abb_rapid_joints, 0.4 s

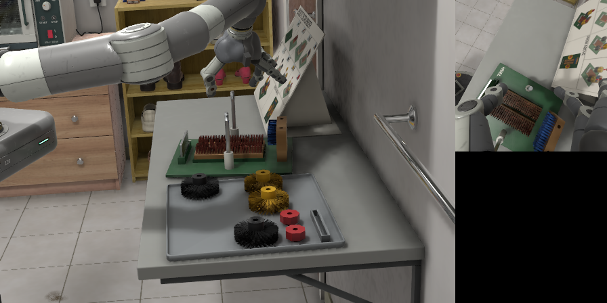R joints -5 81 94 82 -87 86 16, 414 570 173, -30 40 -87, 73 68 6, 94, tips 0 -59 176, 30 124 157, 0 58 178, -30 124 157. Torso joints 727. Camera 1124 -1166 690, -37 86 -35, 93 37 -5
MoveAbsJ [-4.6,81.4,94.0,81.9,-87.4,85.8,15.9], vmax, fine, tool0;
g_MoveTo 93.5;
Set_thumb [0.0,-59.3,176.4];
Set_index [30.3,124.4,156.8];
Set_middle [0.0,57.5,178.2];
Set_ring [-30.3,124.3,157.3];
Set_torso [726.5];

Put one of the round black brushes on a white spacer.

MoveAbsJ [6.7,77.4,97.0,90.5,-86.8,85.9,25.6], vmax, fine, tool0;
g_MoveTo 96.0;
Set_thumb [0.0,-60.9,176.3];
Set_index [30.3,124.1,156.9];
Set_middle [0.0,58.4,178.1];
Set_ring [-30.3,124.3,157.8];
Set_torso [724.6];
